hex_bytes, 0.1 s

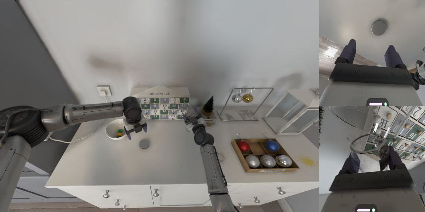R 189 528 497, -19 0 98, -83 53 -16, 71. L -116 521 364, 0 100 0, 86 0 51, 76. Base. Camera 1524, 0 68 73, 100 0 0

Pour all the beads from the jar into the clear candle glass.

8027EA8038047FE87D591800800800800800800322800800800
